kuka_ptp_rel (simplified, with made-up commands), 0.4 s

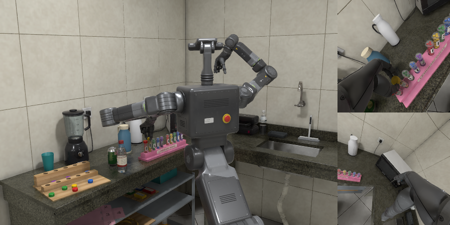R joints 126 64 -72 102 -88 106 -142, 392 -329 539, 0 0 -100, 100 0 0, 96, tips 15 -12 123, 21 106 124, 4 106 125, -13 107 122, -28 104 102. L joints 68 49 -83 124 35 -84 83, 435 163 136, 0 -1 -100, -99 -11 0, 19, tips 14 -30 124, 24 -64 125, 6 -64 125, -10 -42 57, -22 -41 51. Torso joints 331. Base. Camera -1383 804 681, 90 -39 -19, -40 -92 -1

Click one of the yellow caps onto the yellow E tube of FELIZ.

L: PTP_REL {A1 -0.83, A2 -0.35, A3 -0.59, A4 -0.08, A5 -1.63, A6 -0.05, A7 0.50}
L: GRIP(4.1)
L: SET_middle({middle_x -0.1, middle_y -1.3, middle_z 0.1})
L: SET_ring({ring_x -0.9, ring_y -1.0, ring_z -1.0})
L: SET_little({little_x -0.4, little_y -1.1, little_z -1.0})
